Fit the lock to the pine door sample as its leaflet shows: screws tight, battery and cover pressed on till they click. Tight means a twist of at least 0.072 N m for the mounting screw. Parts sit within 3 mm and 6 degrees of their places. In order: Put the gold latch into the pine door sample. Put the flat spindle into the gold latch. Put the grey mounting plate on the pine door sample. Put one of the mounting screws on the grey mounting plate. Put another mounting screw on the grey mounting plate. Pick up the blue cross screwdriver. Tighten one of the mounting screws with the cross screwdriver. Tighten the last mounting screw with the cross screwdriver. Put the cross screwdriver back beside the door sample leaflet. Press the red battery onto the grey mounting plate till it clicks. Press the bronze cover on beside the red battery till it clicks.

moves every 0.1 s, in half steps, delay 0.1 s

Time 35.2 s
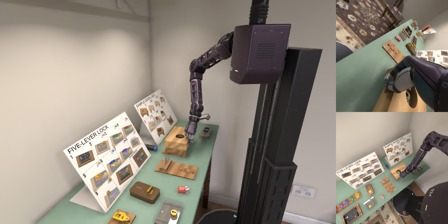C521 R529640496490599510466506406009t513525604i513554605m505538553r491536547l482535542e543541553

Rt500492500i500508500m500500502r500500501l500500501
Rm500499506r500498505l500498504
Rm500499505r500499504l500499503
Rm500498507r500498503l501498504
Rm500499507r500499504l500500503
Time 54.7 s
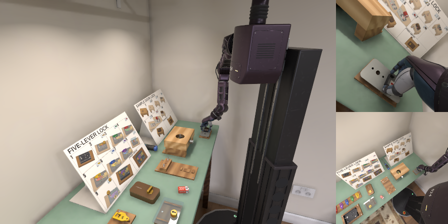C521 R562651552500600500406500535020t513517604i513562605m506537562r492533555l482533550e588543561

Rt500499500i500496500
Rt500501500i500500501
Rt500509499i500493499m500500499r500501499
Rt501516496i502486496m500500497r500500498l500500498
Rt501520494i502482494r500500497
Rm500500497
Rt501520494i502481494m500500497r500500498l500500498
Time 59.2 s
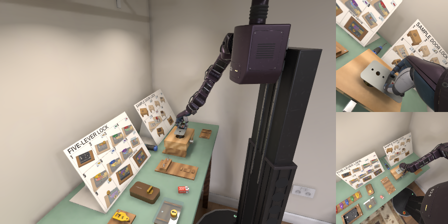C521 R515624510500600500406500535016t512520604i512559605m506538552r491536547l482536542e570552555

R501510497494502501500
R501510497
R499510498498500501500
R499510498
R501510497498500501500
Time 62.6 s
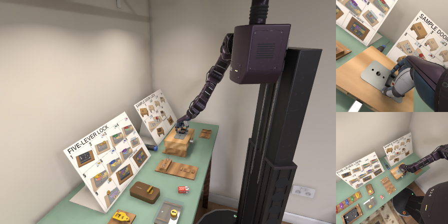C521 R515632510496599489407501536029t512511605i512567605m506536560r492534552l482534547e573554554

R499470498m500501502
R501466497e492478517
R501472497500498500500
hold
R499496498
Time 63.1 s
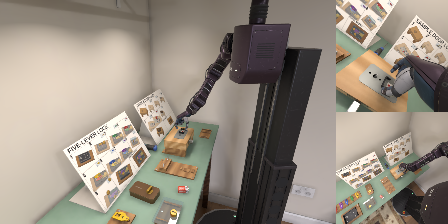C521 R515625510496599489406500535029t513511605i513567605m506537562r492534555l482533550e572550557

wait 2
Ri500501500
Rt500495501i501507501m499500510
Rt500487501i504512501m498509527
Rt500482499i505517499m499533539
Rt500485498i505515498m500550530
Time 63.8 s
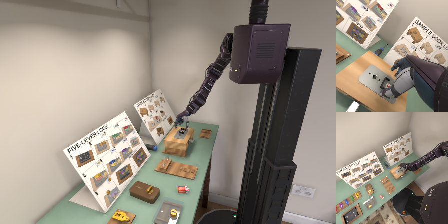C521 R515625510496599489406500535053t513498605i516580606m504547592r492534555l482533550e572550557

Rt500491498i504509498m502538514
Ri502503499m501523501
hold
hold
R495494485501500506500t500511501i500484501m500488500
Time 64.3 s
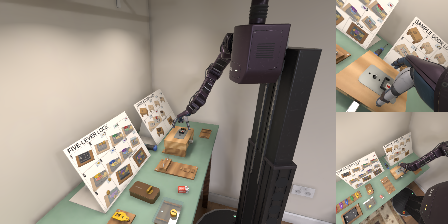C521 R515625510496599489406500535081t513490603i520589604m505589605r492534555l482533550e572550557

R490488472503500512500
R484482457504502520500t500514500i500487500m500488500
R478480444505500522500t500512500i500488500m500488500
R469482424502500521500t500513500i500487500m500488500
R462488412503500516500t500514500i500488500m500488500
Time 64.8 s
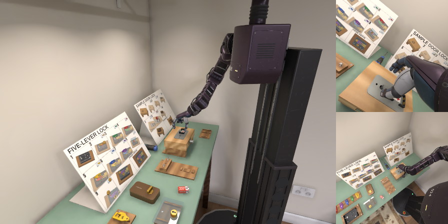C521 R510621498481598492407485535045t513510605i520565605m505569605r492534555l482533550e572559549

R458494407501500508500t500512500i500495500m500488500
R457498405498500501500t500509500i500495500m500495500e488562412
R454498404t500503500m500495500e501564395
R458500407498500496500t500499500i500499500m500499500e507558386
R459512409499500494500t500505499i500497499m500495499e501548380
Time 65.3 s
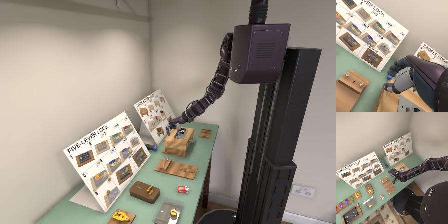C521 R499620473479597491408483535024t513521605i520557605m505558605r492534555l482533550e570576524

R461528414502500490500t500501500i500499500m501500500e481532391
R466550425505500487500t501507498i500497499m500497499e462518407
R471568443507500482500t500499500i500501500m500501500e454506424
R477570458509500481500e456500434
R482560464508500483500m500501501e460496443
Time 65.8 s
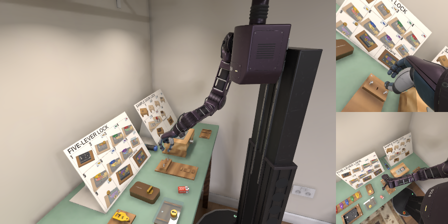C521 R491634456493600497406494535020t513524604i520556605m505556605r492534555l482533550e562580500

R487548471505500487500e467494453
R492534477504500489500
R497518488
hold
hold
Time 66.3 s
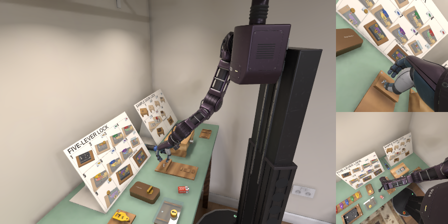C521 R489642452500600500406500535021t513523604i520556605m505556606r492534555l482533550e556579492

hold
hold
hold
R500516500
R501530502
R502532499
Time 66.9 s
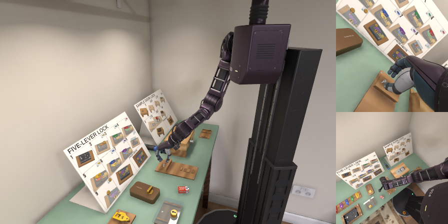C521 R489644452500600500406500535021t513523604i520556605m505556606r492534555l482533550e556579491

R502524499
R499514498
hold
hold
Rt500504501i500497501m500494500
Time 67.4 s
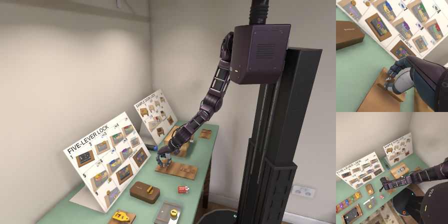C521 R489648452500600500406500535021t513523604i520556605m505556606r492534555l482533550e556579490

R502500499
Rt500505500i500495500m500494499
Rt500506500i500494500m500494500
Rt500506500i500494500m500495500
Rt500505500i500494500m500495500
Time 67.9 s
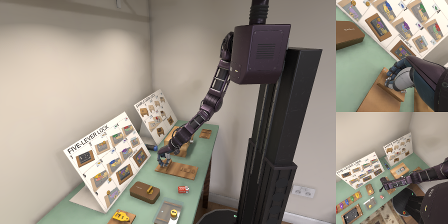C521 R489648452500600500406500535006t513530605i520549606m505547606r492534555l482533550e556579490

Rt500506500i500493500m500495500
Rt500503499i500498499m500499499
Rt501506498i499497498m500499499r500500499l501500499
Ri499498498m500500499r500500498l501500498
Rt501505498
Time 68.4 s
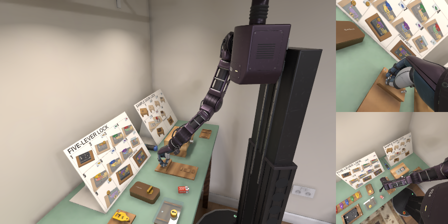C521 R489648452500600500406500535001t513533605i521547606m505545605r492534554l482533549e556579490

Rt501504499r500500498
hold
R499498498
R499488498
R499478498
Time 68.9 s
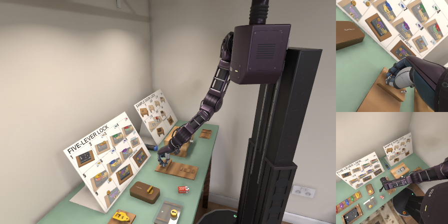C521 R489647452500600500406500535001t513533605i521547606m505545605r492534552l482533548e556579490

R502470499
R502462499
R504450505
R506436513
R511420521i499496499m500498500l500501499e511500541
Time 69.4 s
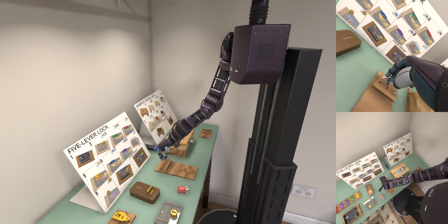C521 R490635453500600500406500535000t513533605i521547605m505545605r492534552l482533548e558580495

R516410526500498500500e541508515
R520406535e586516463
R526412550e606514433
R538444573e589506470
R545474589
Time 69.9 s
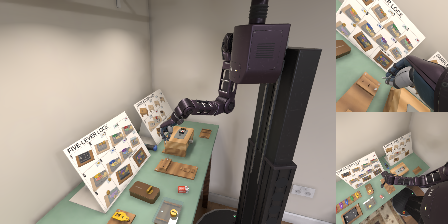C521 R496614465500600499406500534000t513533605i520546606m505543605r492534552l482534547e577582490

R547492599502502499500
R547500599502502499500
R546510596
R544520586
R536534567
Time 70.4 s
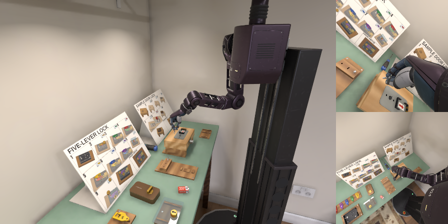C521 R508615491500600500406500535000t513533605i520546606m505543605r492534552l482534547e593579508

R524544546
R513544525
R503536507
R499522498
R498508496
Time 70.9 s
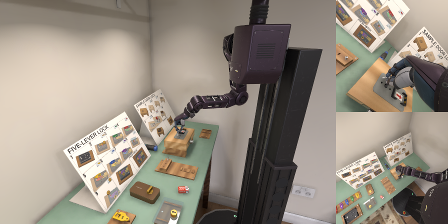C521 R511624498500600500406500535000t513533605i520546606m505543605r492534552l482534547e597577512

hold
hold
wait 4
R499504498510500489500
R498508496518500477500
R498508494523500473500
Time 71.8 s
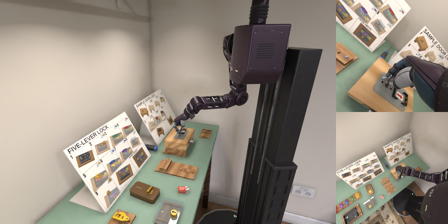C521 R512625498505600504406503535000t513533605i520546606m505543605r492534552l482534547e594579510

R498506496521500473500e465514459
R499504498514500483500
hold
R501500497
Rt502504499
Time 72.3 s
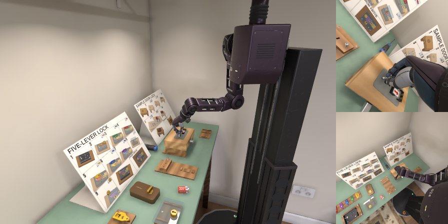C521 R512626498520597516408513536000t513533605i520546606m505543605r492534552l482534547e589581505

hold
hold
hold
R499502498499500498500
R499502498501500497500e499502492
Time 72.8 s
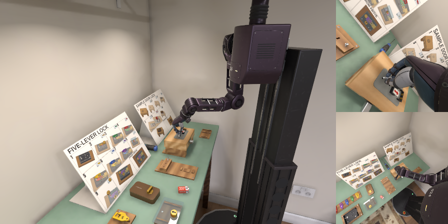C521 R512626498520597516408513536000t514533605i520546606m505543605r492534552l482534547e589581505

R500502500e501500491
R500502500
R499504498
R499504498
hold
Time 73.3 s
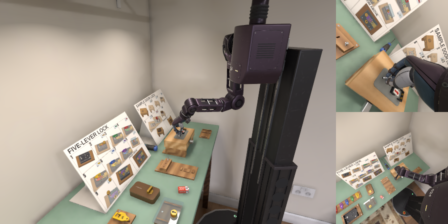C521 R512627498521596517408514536000t514533605i520546605m505543605r492534552l482534547e589581504

hold
Rt499503499m500499499
hold
hold
hold
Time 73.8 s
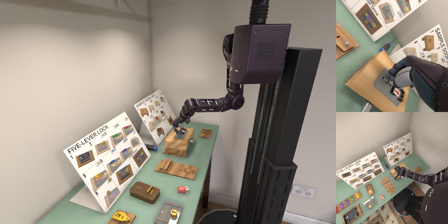C521 R512627498521596517408514536000t513536604i520544605m505543605r492534552l482534547e589581504

hold
R501502497494500511500
R504502498488500523500
R506502498486500528500e543488529
R506502498487500525500e534486540
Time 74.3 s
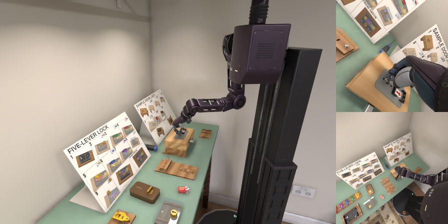C521 R512627498511599511407506535000t513536604i520544605m505543604r492534552l482534547e595579507

R503502497492500517500
hold
hold
hold
hold
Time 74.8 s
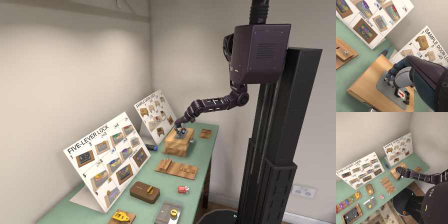C521 R512628497501600507406499535000t513536604i520544605m505543604r492534552l482534547e597578510

hold
hold
hold
hold
R497502499
hold
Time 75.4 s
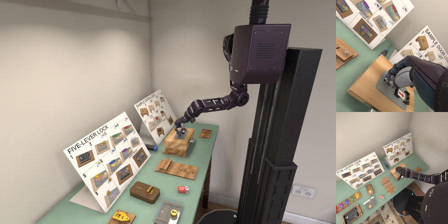C521 R512628497501600507406499535000t513536604i520544605m505543604r492534552l482534547e597578510

hold
hold
R499502498497500493500
R500504500494500487500
R500502500495500489500
hold
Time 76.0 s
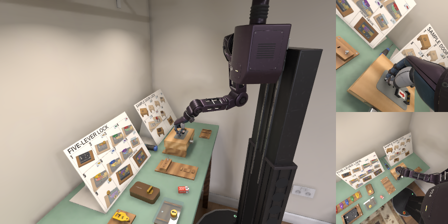C521 R512628498506600504407505535000t513536604i520544605m505543604r492534552l482534547e595578511

hold
hold
hold
hold
hold
R499502498504500498500
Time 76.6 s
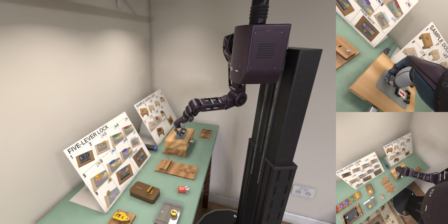C521 R512628498508600504407506535000t513536604i520544605m505543604r492534552l482534547e595578511

R499502498506500498500
R499502498
R499504498
hold
R499504498
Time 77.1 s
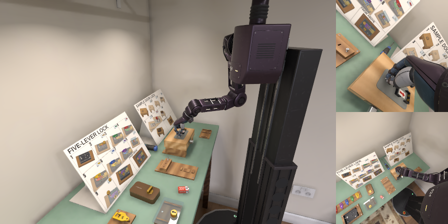C521 R512629498509599506407506535000t513536604i520544605m505543604r492534552l482534547e594579510

R499502498
hold
hold
hold
hold
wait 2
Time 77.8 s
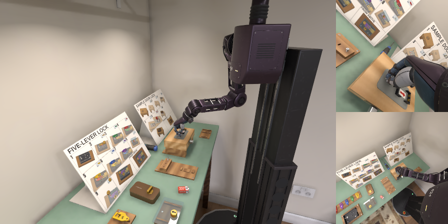C521 R512629498508599506407506535000t513536604i520544605m505543604r492534552l482534547e594579510

R499502498
hold
R499504498
R499506498
R499508498
R499508498
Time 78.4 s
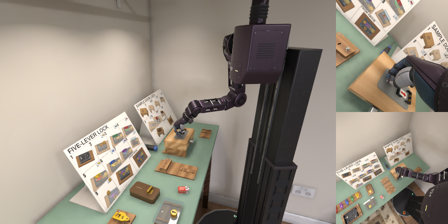C521 R512631498508599506407506535000t513536604i520544605m505543604r492534552l482534547e594579510

R499510498
R499508498
hold
hold
hold
Rt500500499i500501500m500501500
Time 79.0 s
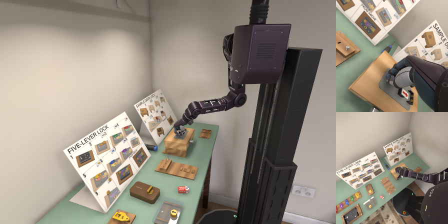C521 R512632498508599506407506535000t513536604i520543604m505543604r492534552l482534547e594579509

Rt500495501i500505501m500505501r500500501l500500501
R499502498t500490501i501509501m500510501r500500502l500499502
Rt500489501i501511501m500511501r500499502l500499503
Ri501511501m500509500r500500502
Ri500510501m500504500
Ri500509501m500501500
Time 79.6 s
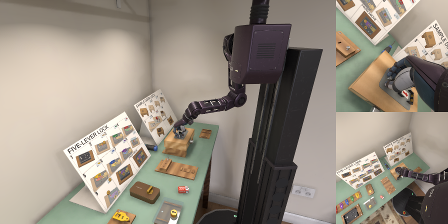C521 R512632498508599506407506535015t513525605i520551604m505555605r492534555l482533550e594579509

Ri500508502
hold
Ri501506502
Ri501506502
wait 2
R499486498t499499500i501507501
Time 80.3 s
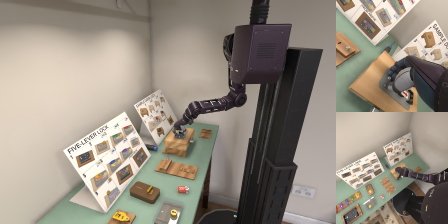C521 R512632498508600506407506535018t513524605i519554605m505555605r492534555l482533550e594579510

R495468493t499498500i501509501m500501500
R485452476501500502500i500502500
R476450454499500503500t500499500i500496499e476508480
R463464435497500503500
R454482419496500506500
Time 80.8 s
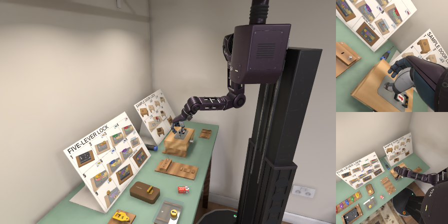C521 R508622490507600505407504535021t512523605i520558605m505556605r492534555l482533550e590580505

R449500413494500507500i500498500
R452514414494500507500
R461540430496500506500
R471564447498500505500e470502471
R480572463497498503500e467502499
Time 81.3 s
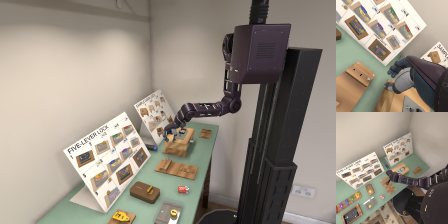C521 R497629471501600501406501535021t512523605i520556605m505556605r492534555l482533550e579582492

R487568475e463500516
R493556483498500501500e466498521
R495540489e472498516
R497522493e485500511
Re496500506
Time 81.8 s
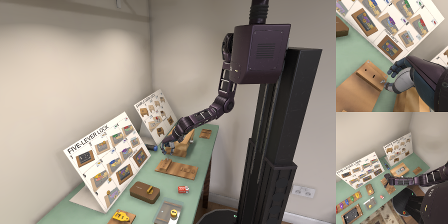C521 R494642466501600500406500535021t512523605i520556605m505556605r492534555l482533550e572582495

hold
hold
hold
R502514499501500502500e492498508
R502528499e484498513
R500532500e484498509
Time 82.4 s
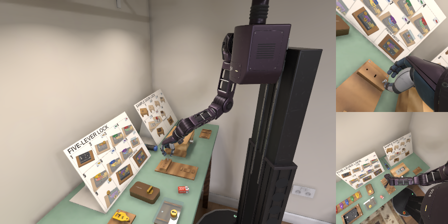C521 R495645466500600500406500535021t512523605i520556605m505556605r492534555l482533550e570582496

R500526500
R502514499
hold
hold
Rt500505500i500495500m500495500
hold
